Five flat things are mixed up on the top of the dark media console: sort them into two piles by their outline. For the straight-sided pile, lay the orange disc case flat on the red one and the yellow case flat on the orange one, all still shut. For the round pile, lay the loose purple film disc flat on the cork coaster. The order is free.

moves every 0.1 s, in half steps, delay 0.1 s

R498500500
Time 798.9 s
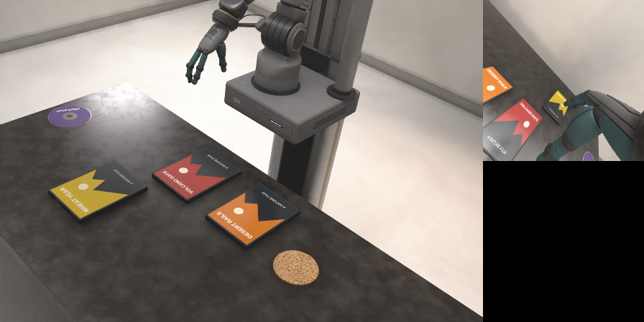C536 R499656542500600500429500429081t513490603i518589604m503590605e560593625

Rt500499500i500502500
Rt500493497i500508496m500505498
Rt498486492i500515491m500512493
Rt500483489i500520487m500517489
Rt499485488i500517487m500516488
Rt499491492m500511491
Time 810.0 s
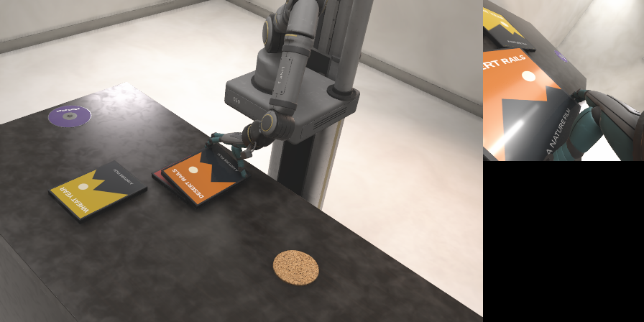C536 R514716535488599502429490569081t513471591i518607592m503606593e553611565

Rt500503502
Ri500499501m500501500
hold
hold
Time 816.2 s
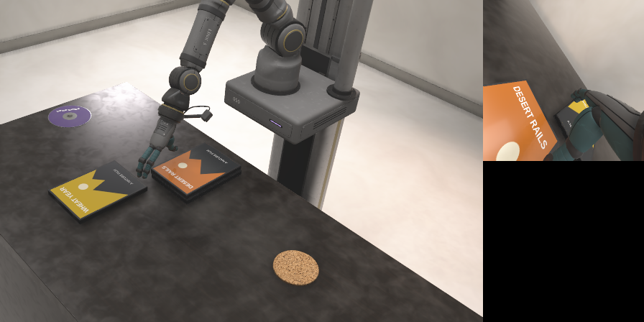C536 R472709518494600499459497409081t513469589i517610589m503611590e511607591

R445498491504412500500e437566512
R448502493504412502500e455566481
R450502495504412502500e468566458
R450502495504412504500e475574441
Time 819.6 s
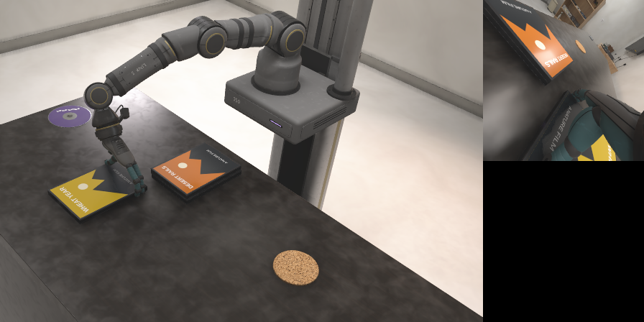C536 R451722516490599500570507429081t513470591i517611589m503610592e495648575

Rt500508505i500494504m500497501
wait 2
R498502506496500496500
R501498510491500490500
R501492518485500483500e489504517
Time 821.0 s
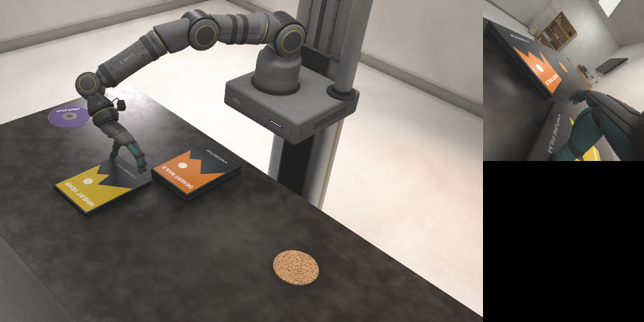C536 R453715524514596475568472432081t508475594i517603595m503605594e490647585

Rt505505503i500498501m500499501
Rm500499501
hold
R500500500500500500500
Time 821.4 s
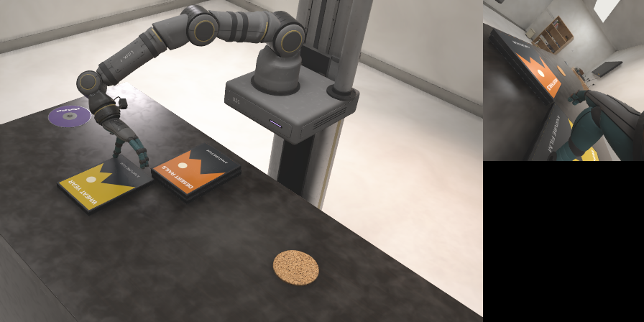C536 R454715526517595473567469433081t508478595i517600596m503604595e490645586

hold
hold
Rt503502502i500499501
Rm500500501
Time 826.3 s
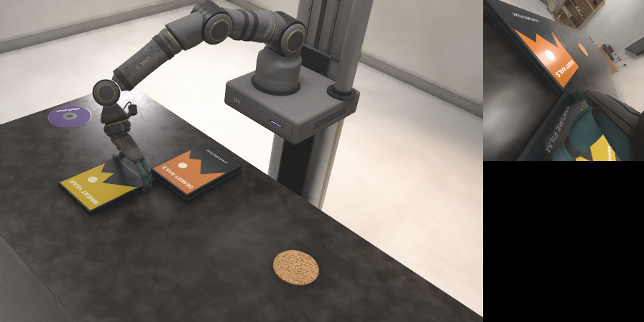C536 R455722522491600499569506428081t513469590i518607593m503609594e498638576

Rt500508505i500496501m500498499
Rm500499500
Rm500499501
hold
hold
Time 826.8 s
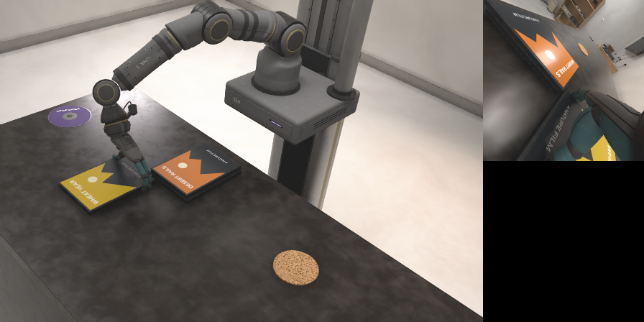C536 R455722522490600500569507428081t512470590i518607592m503607593e498638576

Ri500496503m500498501
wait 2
R498506502494500492500
R498502504489500489500
R494494506483500483500
R492490508477498475500t500509507i500495503
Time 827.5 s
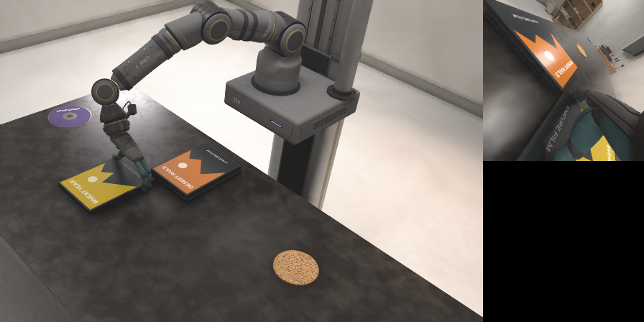C536 R455721522493600497569503428081t512470589i518607592m503607593e497639576

R490486509470500470500
R491484511468500468500
R493484514466500466500
R497486522466500468500
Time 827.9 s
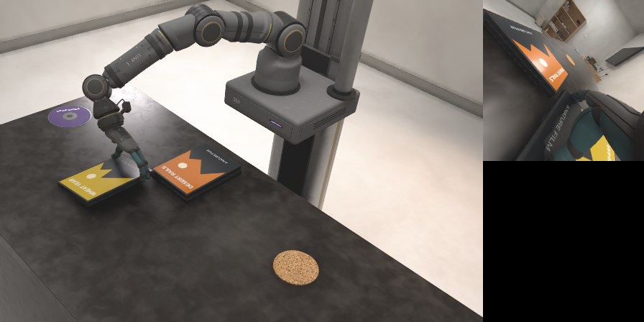C536 R454718522506599484569484429081t512470590i518607592m503607593e493643581

R512490533468500470500
R527492547472500474500e479490547
R545496557479498477500e487464551
R558498563483498481500
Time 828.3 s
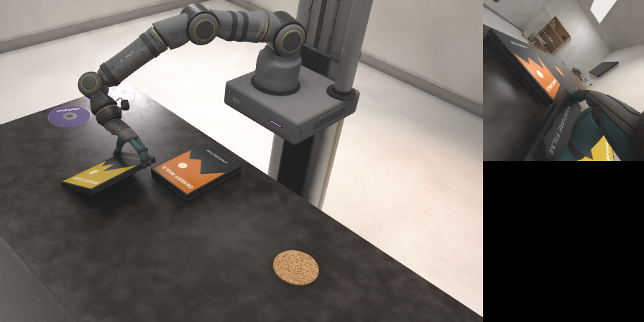C536 R456714527519593469565465433081t507471590i518607592m503607593e490645586

R566502564
R572504564
R572506564496500492500
R574506564
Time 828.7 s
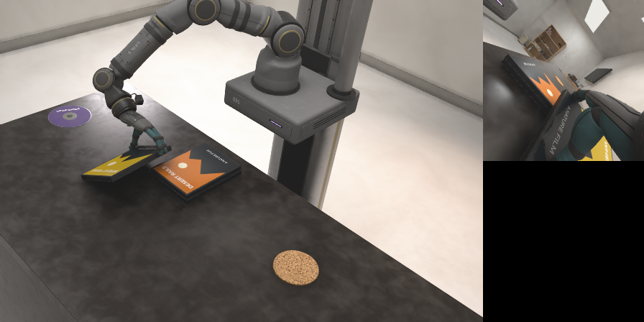C536 R466713537524591465564458435081t506471590i518607592m503608593e490634593

R574508562
R574508562498498494500
R574508562
R574508560
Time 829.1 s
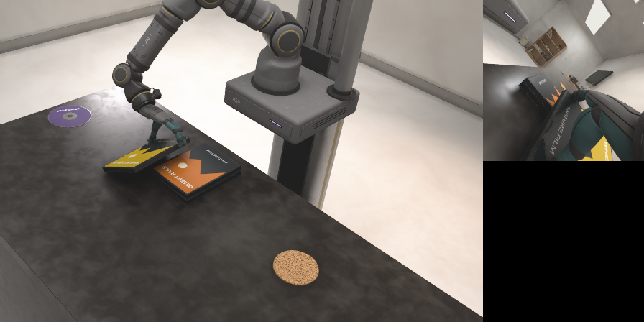C536 R477713547524590465564458436081t506471590i518607592m504608593e494624598

R569510554502500496500
R561512545506500500500e517470519
R548516527512500507500
R533520514515500513500
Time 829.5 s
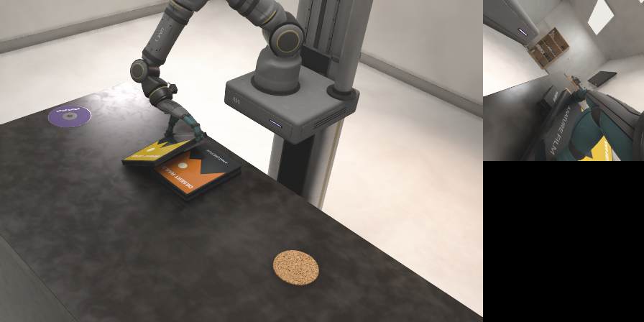C536 R487714555523592467565461435081t505471590i518607592m504608593e498617601

R520520503515500513500
R514518499513500509500
hold
hold
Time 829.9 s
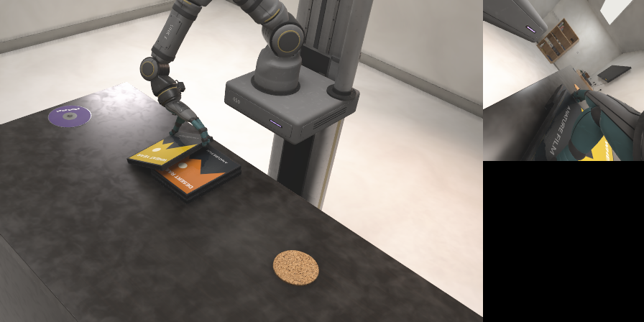C536 R490716556514596476569473433081t505471590i518607592m504608593e502613600

hold
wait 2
R502504502t507505504i499497501m500499500
R500500502498498492500t507501501i500500499m500501499
R496494502495494486500t507498499i500503498m500503498
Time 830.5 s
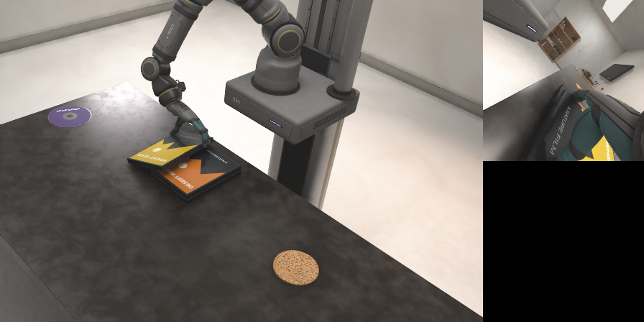C536 R490716556514596477569474433081t506471590i518607592m503608593e502612600

R492490502493488478500t507498498i500503498
R486486501491484475500
R469486492491484476500t504499499
R455488479493488482500
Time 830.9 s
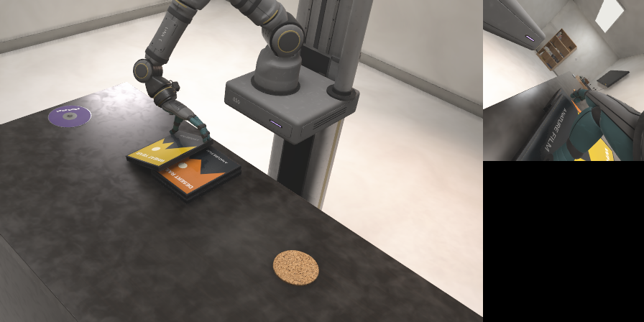C536 R489714556525594475570465438081t513469588i518610590m503610591e500615599

R438492464t501500500
R431494456t499500500
R437496458500500498500
R450496467
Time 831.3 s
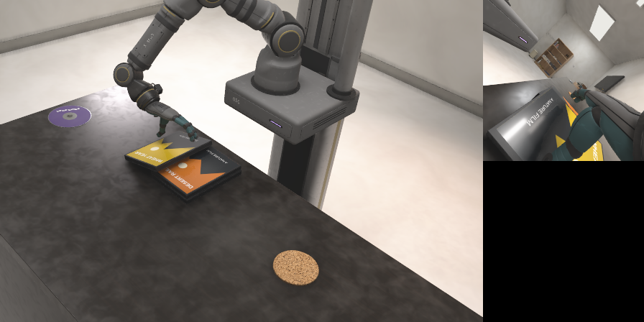C536 R480713551532591474570459442081t514469588i518610589m503610591e495623597

R471498480
R485498489
hold
hold
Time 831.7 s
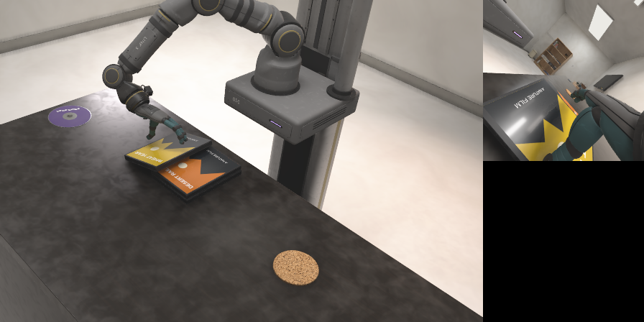C536 R475712547532591474570459442081t513469588i518610589m503610591e493628595

hold
R498504502500502500500t499503503i500497502m500497502
R498506502500506500500t499505505i500495504m500495504
R496512502500510500500i500495504
R496514502500512500500i500496503m500496503
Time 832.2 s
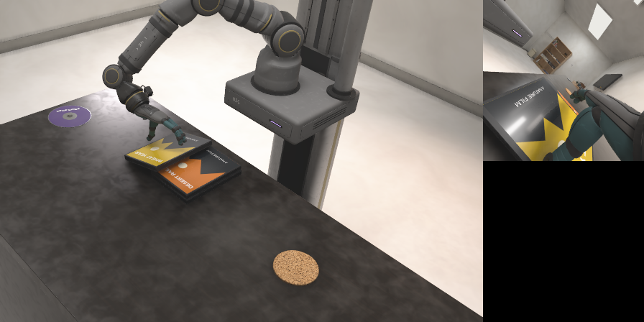C536 R475713547531591474569459441081t513471591i518607592m503607593e492628595

R498514502500512502500i500501500m500501500
R500514500504508506500t500503502i500497502m500498501
R502506498511506513500t500499499i500499501m500499501
R504500494519502521500t500502501i500496502m500498501
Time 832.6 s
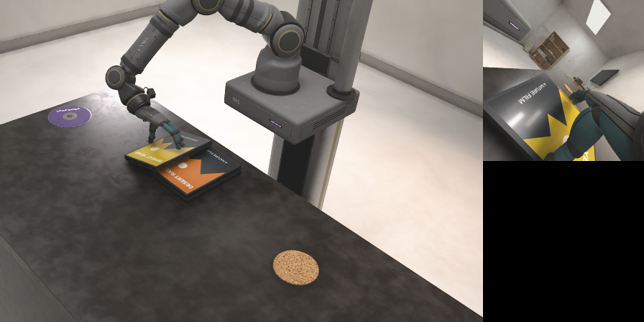C536 R474715547528592473566461436081t513474594i518605594m504605595e492628596

R506492494526500529500t500511506i500491504m500495502e537448484
R506490494530500530500t501520510i499485506m500492503e543446481
R506490496528500528500t500497498i500503499m500501500
R506494496523500523500t500493496i500507497
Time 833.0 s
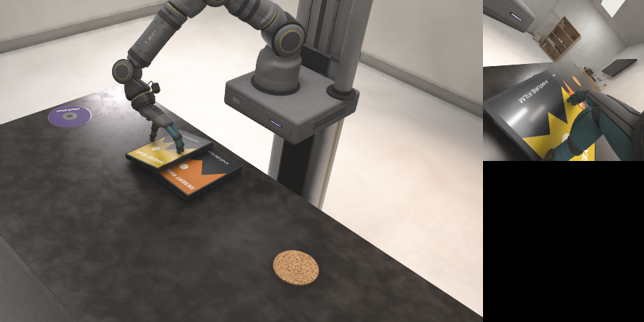C536 R474714547514598485570480432081t513483599i517597598m503602596e497621593

R504500496515500515500t500489493i500509496m500503499
R502500498508500508500t500495497i500506497m500502500
Ri500502499
Rt500501501i500499501m500499501
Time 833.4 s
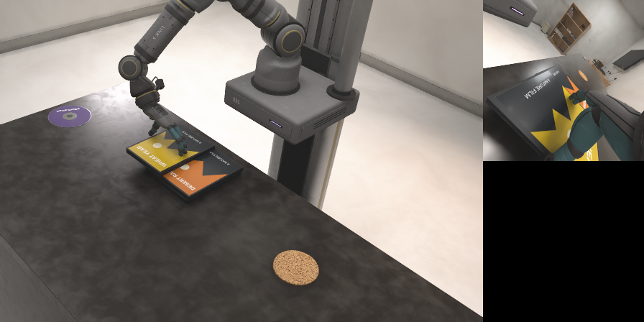C536 R475714547506600493571491430081t513473593i518607594m503607595e502616591

Ri500497501
hold
R502504498m500497501
R506504494502500502500
R513504487m500497502
R523504479m500497502
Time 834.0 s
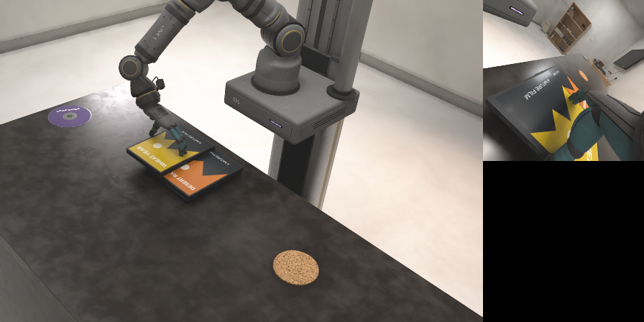C536 R475714546506600493571491430081t513475594i518604594m503606595e502616591

R530504472
R534504468
R536504466m500496502
R540504466m500496503
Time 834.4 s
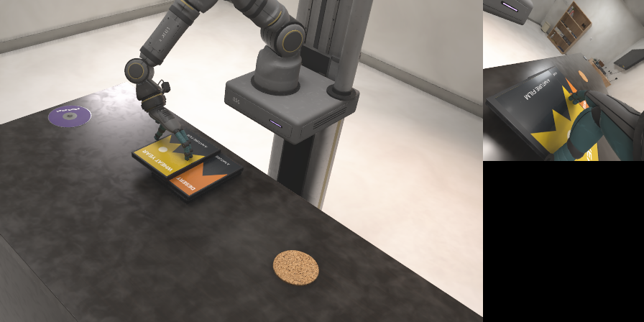C536 R480714542506600493571491430081t513475595i518604594m503606595e504615590

R542504464m500496503
R542502464502500500500m500496503
R542502464500500496500
R542500464496500494500
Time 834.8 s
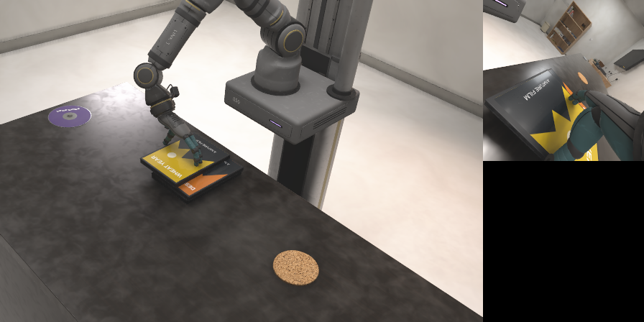C536 R486713536506600493571491430081t513475595i518604594m503605596e506613588

R540498466494500492500
R534498472
R525496479496500496500
Rm500502499
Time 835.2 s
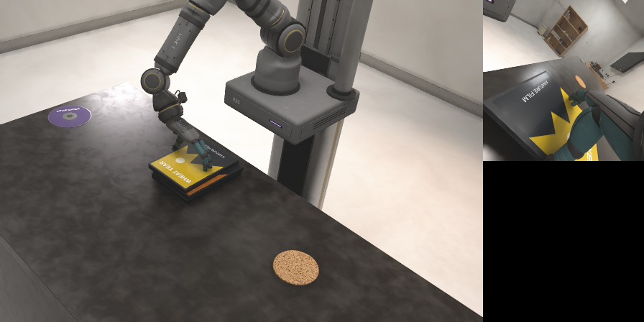C536 R492713531509599490571487431081t513475594i518604594m503602598e507613586

Rm500503498
hold
hold
R496496504
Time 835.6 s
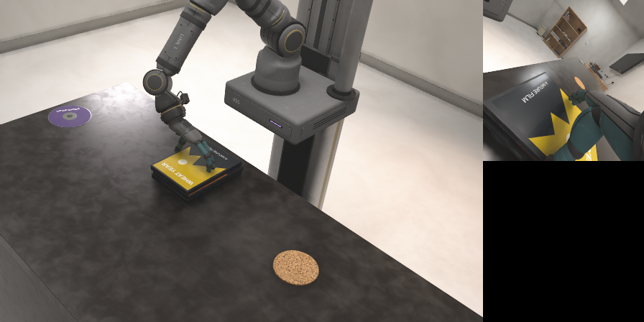C536 R494713530510599490571485431081t513474594i518604594m503604596e508613586

R492490508
R487474513
R485460515
R487452511
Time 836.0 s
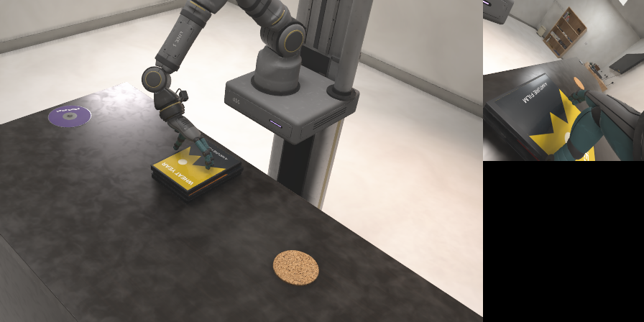C536 R493711531510599490571485431081t513475594i518604594m503605596e508612587

R492456508
R496470504
hold
hold
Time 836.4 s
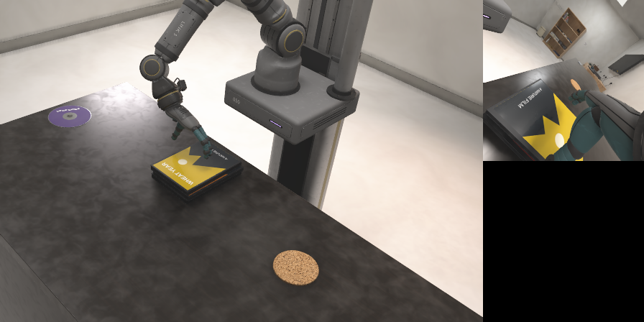C536 R491704533510599489571485431081t513475594i518604594m503605596e511609589

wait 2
Ri500500501m500499500
Rt500503503i498496504m500487503
Rt502508506i497491507m500453497
Rt501512508i496486508m501440480
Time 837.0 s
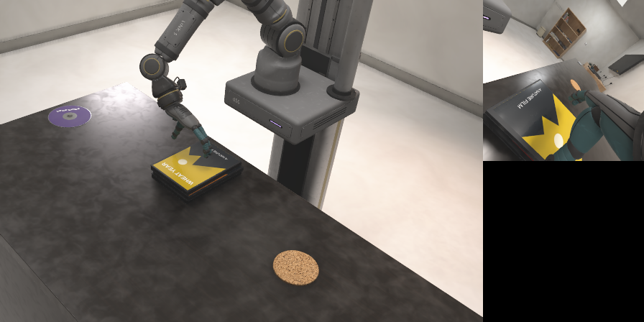C536 R491704533510599489571485431081t513475595i517604595m503602596e511609589

Rt502512506i497488506m502448468
hold
Rt499505502m501491485
Rm500498494
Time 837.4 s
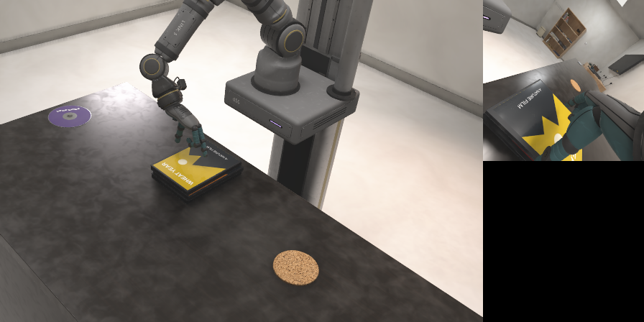C536 R491704533510599489571485431065t515487602i513590603m505540571e511609589

Rm500499495
Rm500499496
hold
R492500504500504500500t500505501i500490499
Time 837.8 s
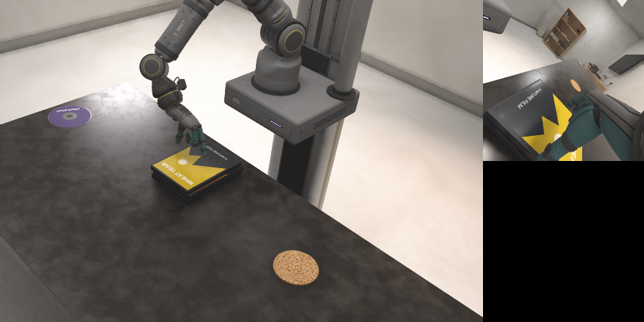C536 R491704533510599489571485431061t513490603i513589604m505537564e511609589

R481500513502510500500t500509500i500484492e495498512
R460500528502522502500t500511496e493496522
R437502546502538502500t500512490i500495494
R409502563504556502500t500505494i500499497
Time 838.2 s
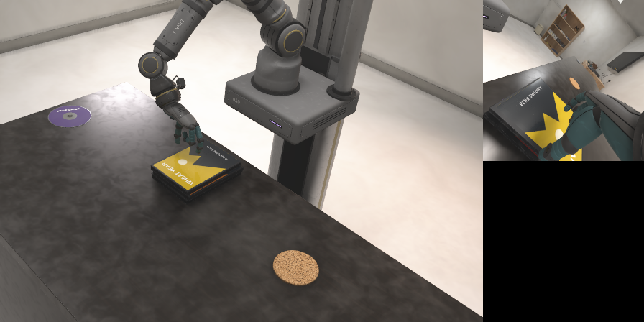C536 R489704534509599490567486427045t513498604i513574598m505537563e510608590

R388504581504570502500t500504494
R373504589506578504500t500504501i500494498m500500499
R363504596506582504500t499500499i499500500m500500499
R361506598508584502500t499500498m501500500
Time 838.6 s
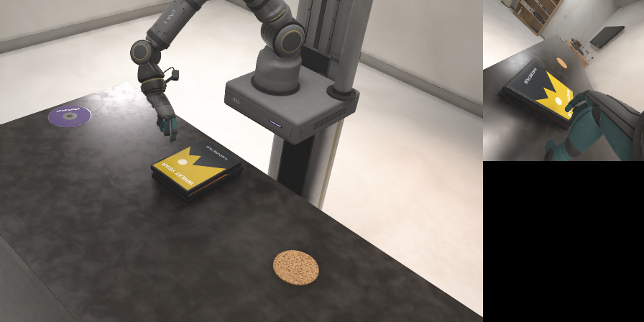C536 R472705545505599489539488409036t513505596i513572595m505537562e509607596

R361506598508586500500m500500501
R361506598508586500500t500500498i500501500
R361504598508586500500e475516523
R361504598506586500500
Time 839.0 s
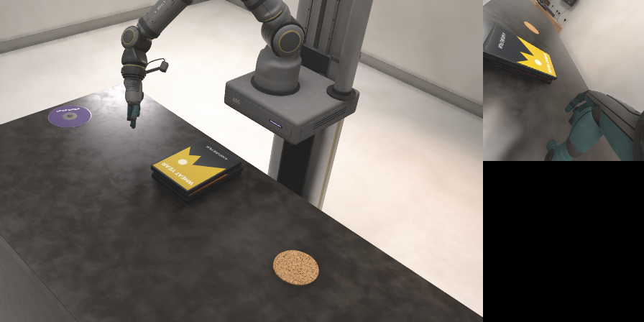C536 R450706561500600493492493401036t512506595i512573596m505537563e506609600

R359504596506584500500
R363508594506584498500
R367510590506580498500
R382520579506572498500
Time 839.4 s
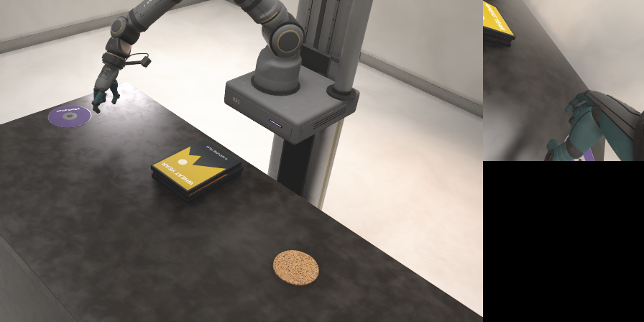C536 R427707577499600497448497415036t512506594i513573596m505537563e501613603

R403532564504558498500
R432544544504540500500
R459554524502524500500
R481554511
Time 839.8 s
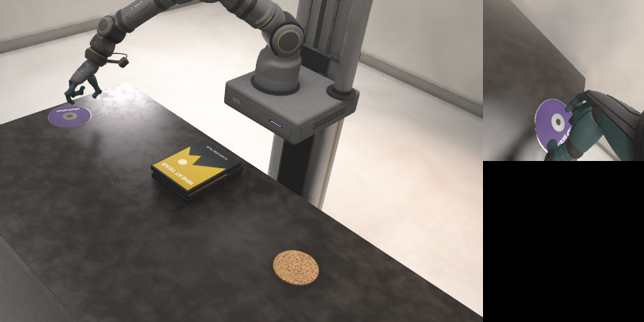C536 R411711589501600499421500438036t512506594i513573596m505537563e494622601

R492544502
R498528500
hold
hold
